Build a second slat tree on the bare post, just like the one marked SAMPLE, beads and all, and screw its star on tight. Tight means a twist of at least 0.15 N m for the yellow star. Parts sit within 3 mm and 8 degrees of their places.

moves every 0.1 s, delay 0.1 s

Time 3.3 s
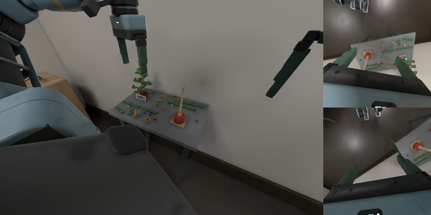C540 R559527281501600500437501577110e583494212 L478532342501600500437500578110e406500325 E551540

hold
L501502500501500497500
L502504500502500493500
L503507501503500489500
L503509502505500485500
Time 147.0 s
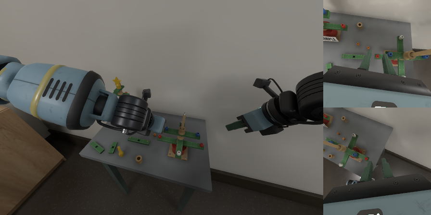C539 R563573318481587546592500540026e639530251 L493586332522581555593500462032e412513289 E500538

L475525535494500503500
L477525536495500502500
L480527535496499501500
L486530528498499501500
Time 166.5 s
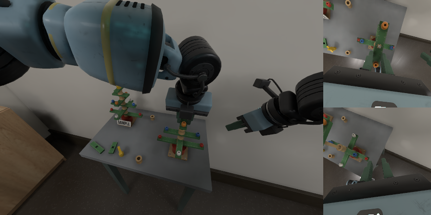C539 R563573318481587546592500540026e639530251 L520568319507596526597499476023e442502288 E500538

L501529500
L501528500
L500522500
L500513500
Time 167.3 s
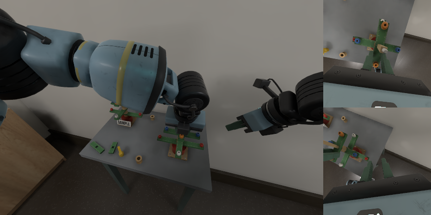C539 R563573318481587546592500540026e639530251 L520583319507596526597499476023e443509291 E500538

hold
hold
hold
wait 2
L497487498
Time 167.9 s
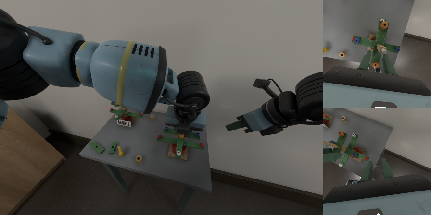C539 R563573318481587546592500540026e639530251 L520583319507597525597499476034e444509291 E500538

L494475497
L488473499e487484492
L482479503500500500503
L474491512
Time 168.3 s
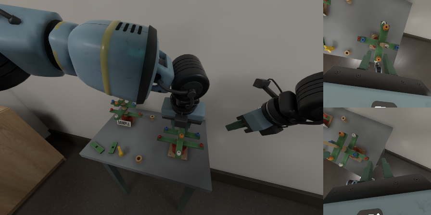C539 R563573318481587546592500540026e639530251 L516574318507597525597499476034e440505289 E500538

L469505521501499500500
L468517530504497499500
L470522537508494498503
L474524542510492498500
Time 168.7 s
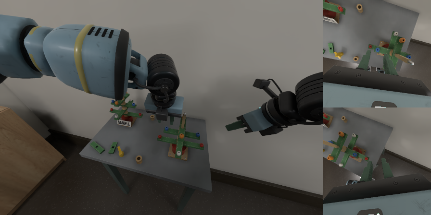C539 R563573318481587546592500540026e639530251 L503577329507595530598499480040e429506289 E500538

L479524546512491499500
L484523549513490499500e504512506
L487522551514490499500e510513507
L489521552515490500500e515517509
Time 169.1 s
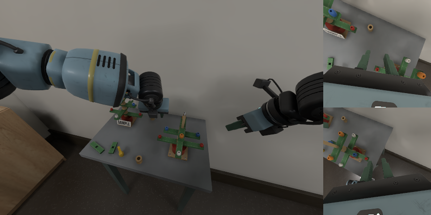C539 R563573318481587546592500540026e639530251 L493589352503587549600500495040e427513293 E500538

L490519552515490500503e518520510
L490520551514490500500e519524510
L490521548513491501500e516531510
L491527538510493501500e510539511
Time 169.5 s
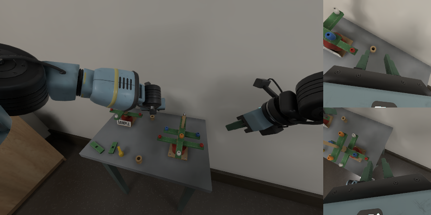C539 R563573318481587546592500540026e639530251 L488597372494577564600500509043e433521296 E500538

L492532526507496500500
L496531514
L500525505e501525503
L501514501e498518502
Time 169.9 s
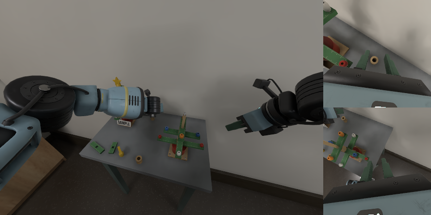C539 R563573318481587546592500540026e639530251 L485610382490571569599500514043e437536300 E500538

hold
hold
hold
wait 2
L499509500
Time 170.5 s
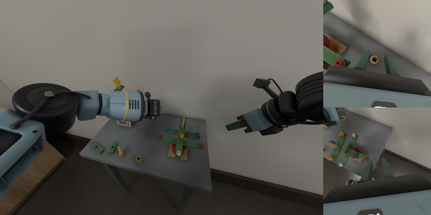C539 R563573318481587546592500540026e639530251 L485612382490571570599500514043e436540300 E500538

L499518500
L499521500
L499518500
L499513500
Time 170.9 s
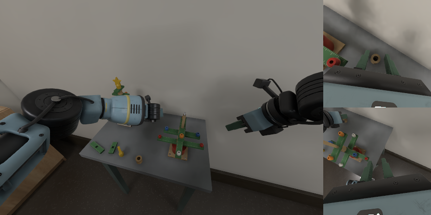C539 R563573318481587546592500540026e639530251 L485618382490571570599500514043e437544300 E500538

L500508500
hold
hold
L500501500500500501460
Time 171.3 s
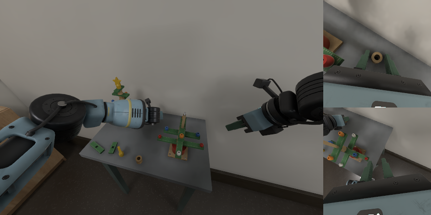C539 R563573318481587546592500540026e639530251 L485622382490571570599500514043e438547300 E500538

L500501500500500500460
L500500499500500500460
hold
hold
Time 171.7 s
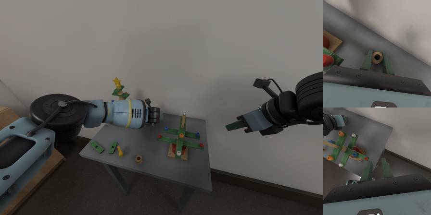C539 R563573318481587546592500540026e639530251 L485622382490571570599500514027e438547300 E500538

hold
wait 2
L501488500
L502475498
L504463494e496472499
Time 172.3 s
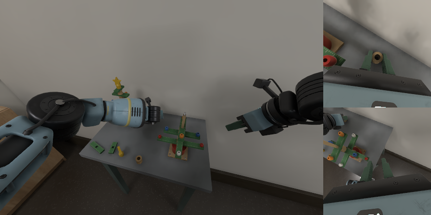C539 R563573318481587546592500540026e639530251 L485619382490571570599500514027e437546300 E500538

L508457488
L513456481
L517460476
L521464471500501500500
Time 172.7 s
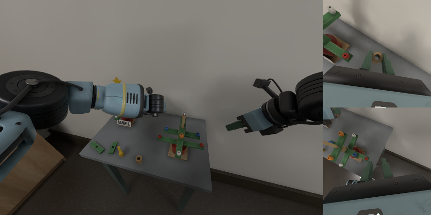C539 R563573318481587546592500540026e639530251 L491598374490571570599500514027e435530299 E500538

L524468468500503500500e502473493
L524468467500505500500e503472492
L523467467499506500500
L521465469499507500500
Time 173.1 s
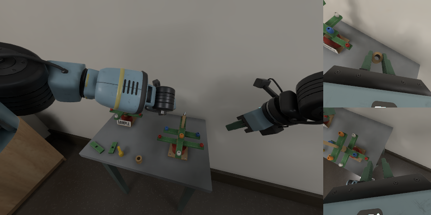C539 R563573318481587546592500540026e639530251 L501583359495571570600500507027e436518295 E500538

L520464470500508500500
L520464470500507500500
L520465469500507500500e503475488
L521467467500507500500
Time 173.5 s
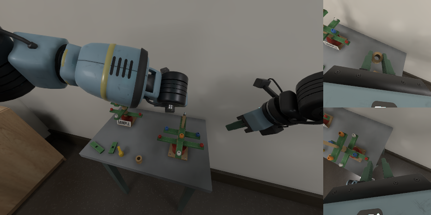C539 R563573318481587546592500540026e639530251 L509569347503571571600500497027e436511292 E500538

L521469466500506500500
L521476467500504500500
L519484470500503500500
L514496478
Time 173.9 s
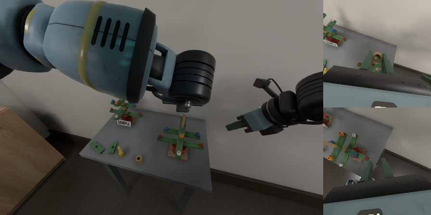C539 R563573318481587546592500540026e639530251 L518557332508571570599500489027e439502287 E500538

L509505487
L504506494
hold
L500501500
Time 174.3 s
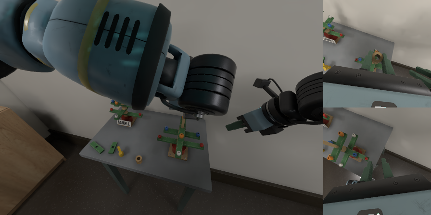C539 R563573318481587546592500540026e639530251 L522558327509571570599500488027e442500286 E500538

hold
hold
L500505500
L500509500e502501501
L500511500e502501501
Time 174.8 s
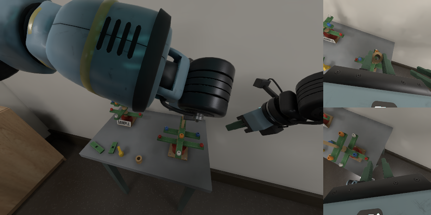C539 R563573318481587546592500540026e639530251 L522559327509571570599500488027e442501287 E500538

L500510500499500500500
L499509500
L499506501
L500507501
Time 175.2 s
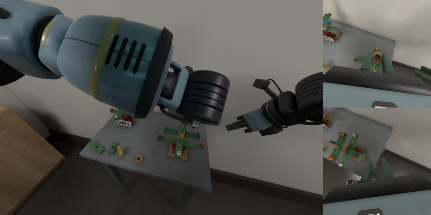C539 R563573318481587546592500540026e639530251 L522564327509571570599500488027e443502287 E500538

L500510500
L500516500
L500521500
L500525500
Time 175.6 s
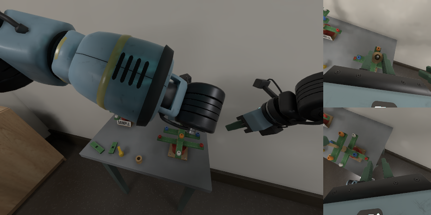C539 R563573318481587546592500540026e639530251 L522569328509571570599500488027e444505289 E500538

L500526499e506511505
L501520499e506507503
L500512500
L500505500
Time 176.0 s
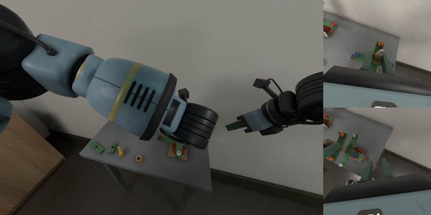C539 R563573318481587546592500540026e639530251 L522579327509571570599500488027e446509291 E500538

L500502500
hold
hold
L500500500500500500511
hold
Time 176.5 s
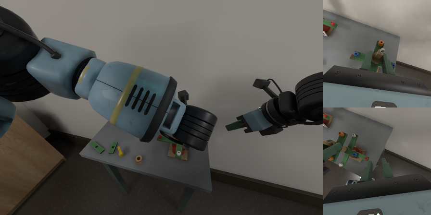C539 R563573318481587546592500540026e639530251 L522580327509571570599500488027e447510291 E500538

hold
hold
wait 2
L497490493
L493481486500500500508
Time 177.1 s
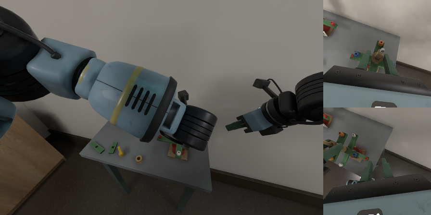C539 R563573318481587546592500540026e639530251 L522580327509571570599500488038e447510291 E500538

L486480485
L478485486500500500510
L467493492500501501500e468490494
L459503497498503501511e459496495
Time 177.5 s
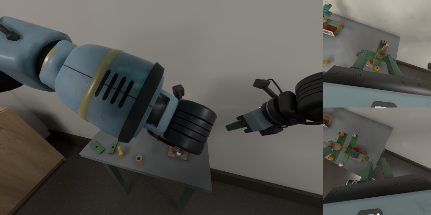C539 R563573318480587546592500540026e639530251 L515572321509571570599500488056e440504289 E500538

L455512502497504500500e452504497
L454518505497505500510e450510496
L454522506496506501500e449515494
L455522506496506501509e449517491
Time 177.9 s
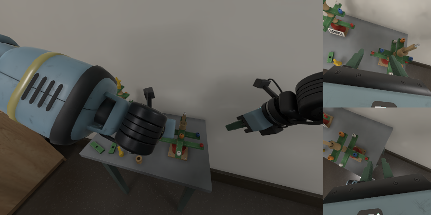C539 R563573318480587546592500540026e639530251 L496576321513573567598500482077e419505287 E500538

L455521506496506501500e449516486
L454522504496507501509e447522482
L453520503496507502500e447526478
L453519503496507502509e448531474
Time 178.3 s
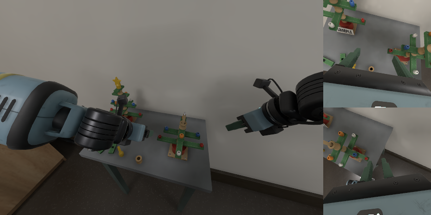C539 R563573318480587546592500540026e639530251 L473587324519578560596500471095e390517278 E500538

L453518503496507501500e453530469
L453517503496507501500e457529465
L453517504496506502500
L452517505497506502500e470523465
